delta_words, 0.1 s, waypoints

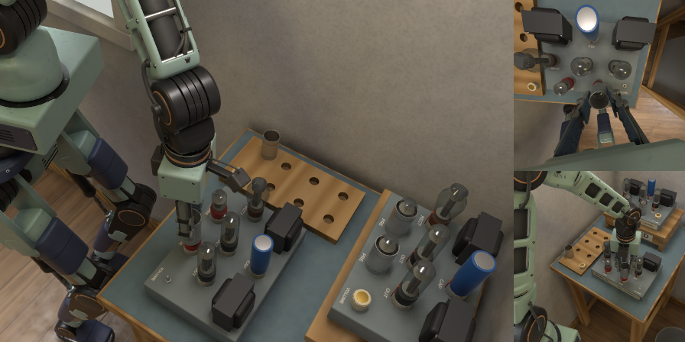R -53 695 445, 0 100 0, -19 0 -98, 35. Base. Camera 833, 7 78 63, 100 -8 0

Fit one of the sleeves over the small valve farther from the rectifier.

R right 1 down 4 away 1 tipaway 0 close 9 B500500500
